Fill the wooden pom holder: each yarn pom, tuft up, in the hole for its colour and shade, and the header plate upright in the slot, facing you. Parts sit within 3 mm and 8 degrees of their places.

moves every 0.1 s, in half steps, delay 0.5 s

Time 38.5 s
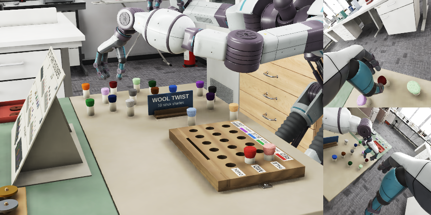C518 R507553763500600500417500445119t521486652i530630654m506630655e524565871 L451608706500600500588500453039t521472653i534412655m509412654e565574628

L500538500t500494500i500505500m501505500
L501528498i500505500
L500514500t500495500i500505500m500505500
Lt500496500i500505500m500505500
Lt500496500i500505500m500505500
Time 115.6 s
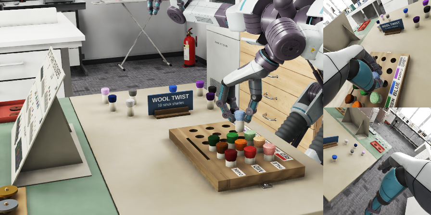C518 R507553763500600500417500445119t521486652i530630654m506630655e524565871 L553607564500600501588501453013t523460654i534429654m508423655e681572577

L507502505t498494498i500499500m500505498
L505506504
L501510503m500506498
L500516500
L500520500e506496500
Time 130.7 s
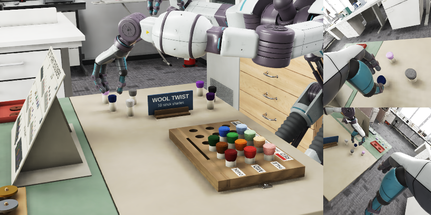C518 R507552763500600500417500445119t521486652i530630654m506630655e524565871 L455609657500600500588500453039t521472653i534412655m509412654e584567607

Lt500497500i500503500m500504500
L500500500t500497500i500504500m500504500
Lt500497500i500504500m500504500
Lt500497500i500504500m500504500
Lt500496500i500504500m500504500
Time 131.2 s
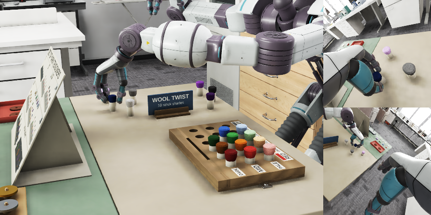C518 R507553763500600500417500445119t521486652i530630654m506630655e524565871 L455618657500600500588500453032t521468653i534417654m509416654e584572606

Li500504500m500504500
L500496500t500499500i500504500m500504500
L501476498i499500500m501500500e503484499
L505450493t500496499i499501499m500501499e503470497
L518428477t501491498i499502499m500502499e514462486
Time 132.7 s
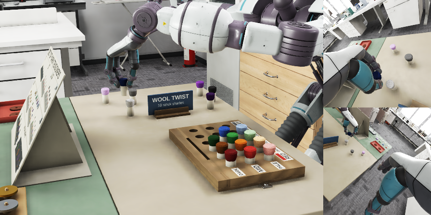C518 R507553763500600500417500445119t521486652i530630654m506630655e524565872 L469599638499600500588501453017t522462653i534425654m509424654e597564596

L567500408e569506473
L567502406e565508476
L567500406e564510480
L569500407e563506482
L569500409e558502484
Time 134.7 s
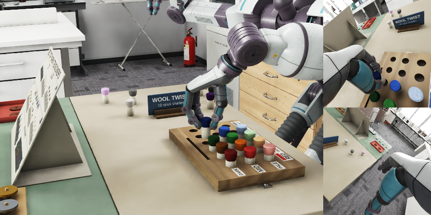C518 R507553763500600500417500445119t521486652i530630654m506630655e524565871 L528607556500600501588501453017t522462653i533424654m509425654e654573576

L500518500
L500522500
L500524500t500493498i500503499m500503498
L500526500t500498500i500501500m500501500e504504500
L500526500t500501500i500499500m500499500e504502500
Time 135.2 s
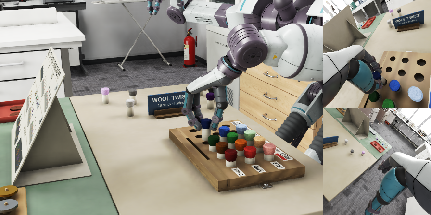C518 R507553763500600500417500445119t521486652i530630654m506630655e524565871 L528609556500600500588500453017t522462653i533424654m509425654e654573576

L500516500
Lt500501500i500499500m500499500
Li500499500m500499500
Lt500503500i500496500m500496500
Lt500507500i500492500m500491500
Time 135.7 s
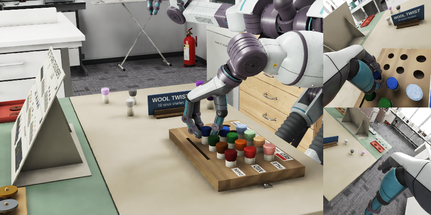C518 R507553763500600500417500445119t521486652i530630654m506630655e524565871 L528615556500600500588500453018t522463653i534424655m509424654e654575576

Lt500509500i500490500m500490500
Lt500506500
Lt500502500
hold
hold
L500494500
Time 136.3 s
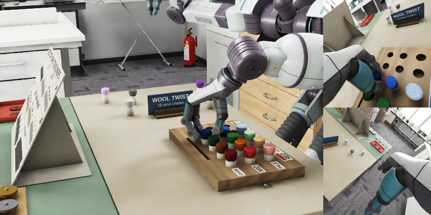C518 R507553763500600500417500445119t521486652i530630654m506630655e524565871 L528616556500600500588500453026t521466653i534420655m509419654e655575576

L500472500
L495452507
L479444530
L461450560
L447464580e471480503
L440482590
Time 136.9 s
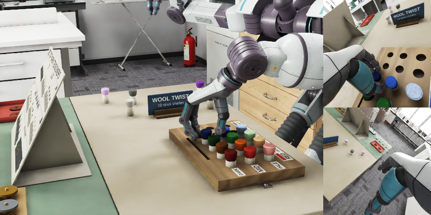C518 R507553763500600500417500445119t521486652i530630654m506630655e524565871 L528616556500600500588500453039t521472653i534412655m509412654e655575576

L439492594
L436496595
L437500593e453496509
L437500593e446492511
L438498596e445492513
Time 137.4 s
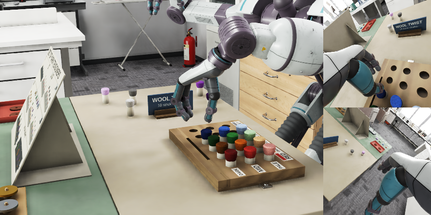C518 R507553763500600500417500445119t521486652i530630654m506630655e524565871 L522604566500600500588500453039t521472653i534412655m509412654e650571576

L438500596e442498516
L437500593e441494518
L437500593e438494521
L437500593e437494522
L438500596e431494527
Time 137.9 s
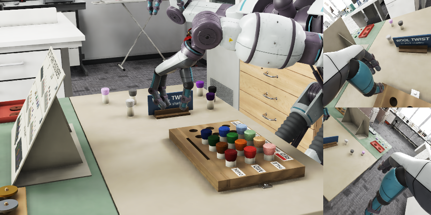C518 R507552763500600500417500445119t521486652i530630654m506630655e524565871 L506603590500600500588500453039t521472653i534412655m509412654e637570578

L438502596e432494529
L436498595e428492534
L437500593e430492537
L439500594e428492540
L439500594e429494543
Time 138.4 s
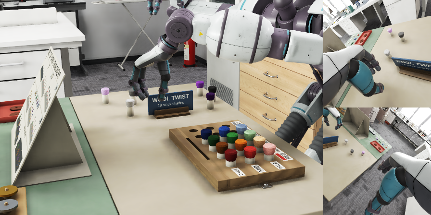C518 R507552763500600500417500445119t521486652i530630654m506630655e524565871 L490603615500600500588500453039t521472653i534412655m509412654e621568583

L438498596e430492547
L436500595e430492552
L437500593e430492556
L439504594e431494559
L439504594e434494562
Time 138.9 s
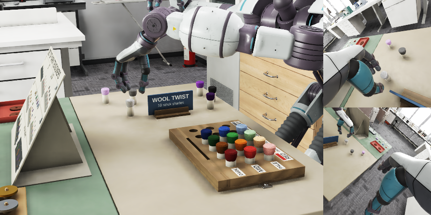C518 R507553763500600500417500445119t521486652i530630654m506630655e523565871 L472603642501600500588500453039t521472653i534412655m509412654e599566595

L441510589e436498565
L447512580e443500561
L461522560e461508545
L476524538e476510527
L490518515
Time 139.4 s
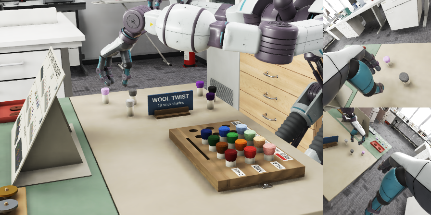C518 R507552763500600500417500445119t521486652i530630654m506630655e524565871 L458603664501600500588500453039t521472653i534412655m509412654e584564607

L496504505
hold
hold
L500512500
L500526500
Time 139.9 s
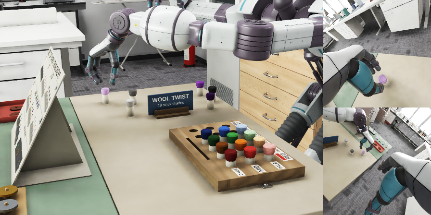C518 R507553763500600500417500445119t521486652i530630654m506630655e524565871 L446607682501600500588499453039t521472653i534412655m509412654e571565620

L500538500
L500540500t500497500i500502500m500502500
L500536500t500494500i500505500m500505500
L500526500t500494500
L500514500t500495500i500505500m500505500
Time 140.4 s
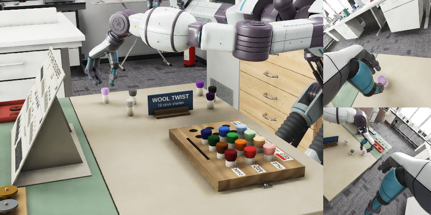C518 R507552763500600500417500445119t521486652i530630654m506630655e524565871 L446608682500600500588500453039t521472653i534412655m509412654e570565621

Lt500496500i500505500m500505500
L500500500t500496500i500505500m500505500
Lt500496500i500505500m500505500
Lt500496500i500505500m500505500
Lt499500500i500505500m500502500
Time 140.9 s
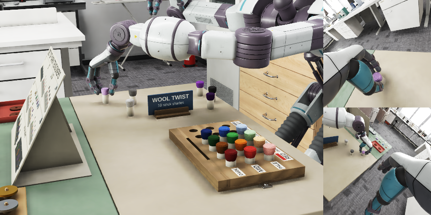C518 R507553763500600500417500445119t521486652i530630654m506630655e524565871 L446617682500600500588500453030t522467653i534416655m509416654e571570620

Lt500499500i500501500
L500496500t500495498i499501499m500502499
L501476498t501490498i499502499m500503499e503482497
L503452497t501488497i499504499m500504498e503468497
L513426488e508460490
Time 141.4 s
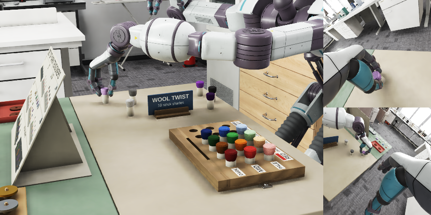C518 R507553763500600500417500445119t521486652i530630654m506630655e524565871 L446618682500600500588500453019t522462654i534423655m509423655e571571620

L524414477i499505499m499505498e519458480
L543418457e538462459
L556434440e554470444
L569454429e567482434
L574470422e569494435
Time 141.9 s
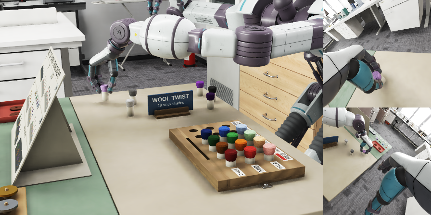C518 R506553763500600500417500445119t521486652i530630654m506630655e524565871 L446613682500600500588500453017t522461653i533423655m509423655e571568620

L577486419e579504432
L579496420e582506436
L579502420e582510440
L577500419e584510445
L579504420e587512449
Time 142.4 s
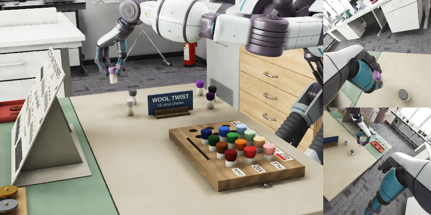C518 R507553763500600500417500445119t521486652i530630654m506630655e524565871 L457595671499600500588501453017t522461653i533424655m509423654e581559609

L579502420e588508453
L579502420e588508457
L580502418e586512461
L580502418e587512466
L578504417e587512470
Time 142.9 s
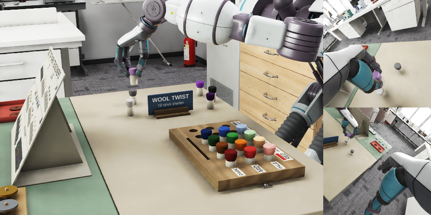C518 R507553763500600500417500445119t521486652i530630654m506630655e524565871 L477593650499600500588501453017t522461653i533424655m509423654e602561593

L579500420e588508475
L579502420e586508478
L579500420e585506482
L577500419t499491497i500505498e583508486
L577500419e580510489
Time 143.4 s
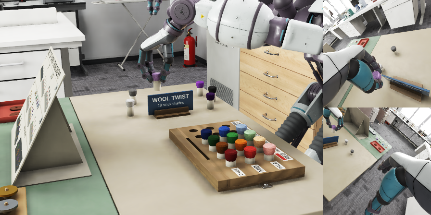C518 R507553763500600500417500445119t521486652i530630654m506630655e524565871 L498593629499600500588501453017t522461653i533424655m509423654e625563582

L579502420e583508492
L579502420e579504495
L579502421e576504498
L577512421e571508500
L573520424e572510503
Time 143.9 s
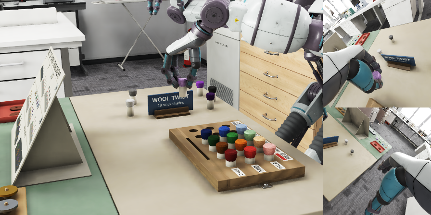C518 R507553763500600500417500445119t521486652i530630654m506630655e524565872 L518593609499600500588501453017t522461653i533424655m509423654e648565577

L566538432e565512504
L555550442
L536554465t501491498
L515548484
L503530497
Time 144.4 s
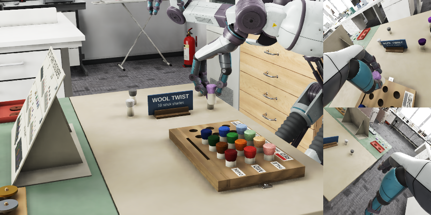C518 R507553763500600500417500445119t521486652i530630654m506630655e524565871 L538594588499600500588501453016t521461653i534425654m509423654e669567575

hold
L500500500
hold
hold
L500506500
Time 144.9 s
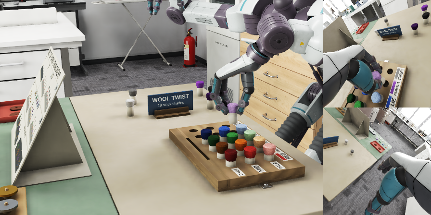C518 R507552763500600500417500445119t521486652i530630654m506630655e523566871 L550606576500600501588501453016t521461653i534425654m509423654e680571576

L500512500
L500516500
L500518500
L500522500
L500526500t501493498i499503499m500504498
L500526500t500498500i500501500m500501500
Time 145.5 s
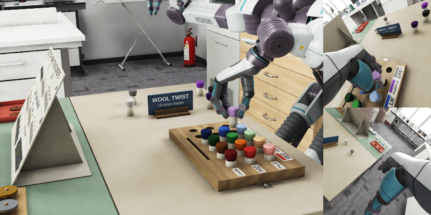C518 R507553763500600500417500445119t521486652i530630654m506630655e523566871 L550608576500600500588500453016t521461653i534425654m509423654e681572577

L501524498t500501500i500499500m500499500
L500516500
Li500499500m500499500
Lt500501500i500499500m500499500
Lt500503500i500496500m500496500
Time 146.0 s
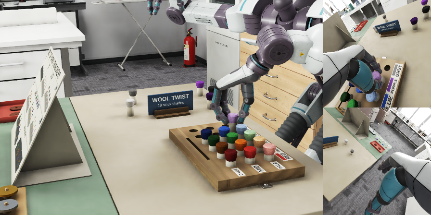C518 R507553763500600500417500445119t521486652i530630654m506630655e523566871 L550613576500600501588500453017t521461653i534425654m509423654e681574577

Lt500508500i500492500m500492500
Lt500509500i500490500m500491500
Lt501506500
hold
hold
